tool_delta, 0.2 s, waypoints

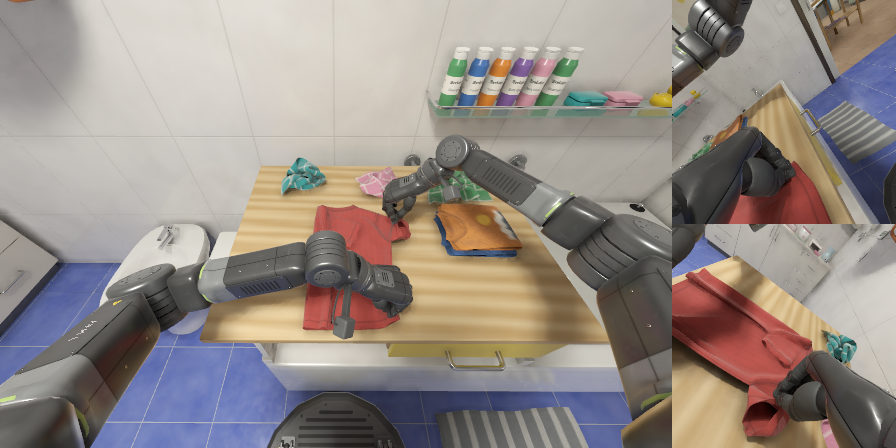R 160 486 462, 4 100 -1, -99 5 16, 0, tips 14 46 123, 22 49 125, 4 47 125, -13 47 122, -28 49 109. L 115 510 217, 14 99 1, -99 14 -4, 0, tips 13 -49 122, 21 -45 124, 4 -52 128, -12 -47 122, -28 -49 109. Base. Head 0 45. Camera 1374, 0 74 67, 100 0 0

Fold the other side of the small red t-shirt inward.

R507545468510500494501t507536477i497477488m502488493r500501500l500500500 L499516487514500500500t508466478i496520489m501517491r500499500l500499500 B499500500
